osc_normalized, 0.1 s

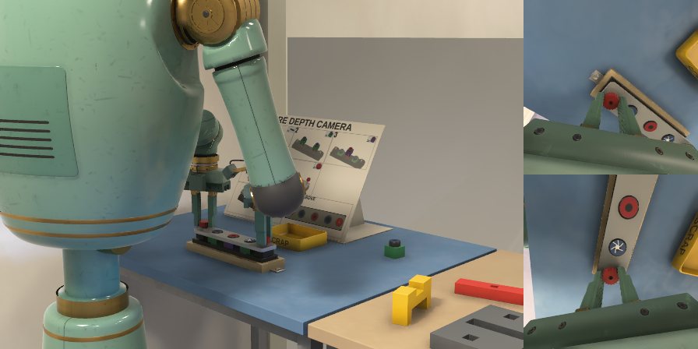R 354 -184 66, 0 -1 -100, 100 5 0, 25. L 433 -5 66, -1 0 -100, 4 -100 0, 24. Base. Camera -1105 -790 496, 91 38 -18, 38 -92 -1

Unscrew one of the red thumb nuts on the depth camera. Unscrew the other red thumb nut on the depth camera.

[0.004, -0.001, 0.000, -0.002, 0.005, 0.163, 0.28, 0.000, 0.000, 0.000, 0.004, 0.006, 0.168, 0.36, 0.000, 0.000, 0.000]
